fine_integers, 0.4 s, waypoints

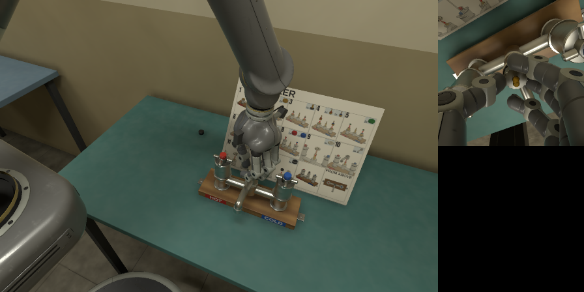R 501 -230 153, 0 0 -100, -39 -92 0, 23, tips 0 -18 174, 30 4 172, 0 28 179, -30 6 173. Camera 72 -367 661, 63 34 -70, 49 -87 1
50078,-22971,15291,30763,-6295,36,2286,0,-1819,17439,3034,386,17232,0,2797,17903,-3034,618,17274

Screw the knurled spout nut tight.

50498,-23571,15344,24712,-19308,-43,807,0,-70,16771,3034,582,17391,0,276,17145,-3034,679,17278
